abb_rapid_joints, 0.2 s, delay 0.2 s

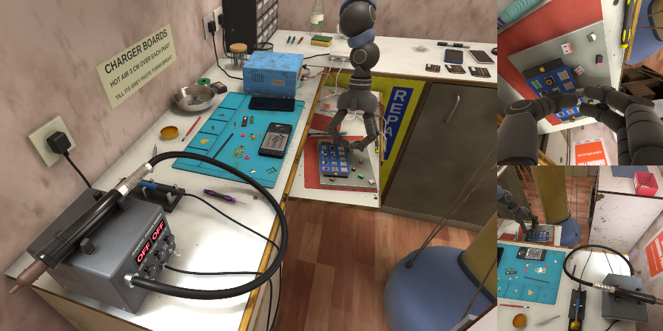R joints 69 77 -115 127 -36 -21 -9, 446 -360 815, 14 28 -95, -68 73 11, 4, tips 0 -15 159, 15 14 161, -15 9 159. Torso joints 853. Base. Camera 943 228 1382, -21 -72 -66, -95 31 -4
MoveAbsJ [68.9,76.8,-114.6,126.6,-35.5,-21.5,-8.6], vmax, fine, tool0;
g_MoveTo 4.3;
Set_thumb [0.0,-15.0,158.9];
Set_index [15.2,14.3,161.2];
Set_middle [-15.2,9.3,159.2];
Set_torso [852.6];
Set_base [0.0,0.0,0.0];

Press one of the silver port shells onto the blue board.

MoveAbsJ [74.7,73.7,-116.9,121.4,-45.2,-9.0,-38.5], vmax, fine, tool0;
g_MoveTo 0.0;
Set_thumb [0.0,-11.9,157.1];
Set_index [15.2,8.8,158.5];
Set_middle [-15.2,8.7,159.1];
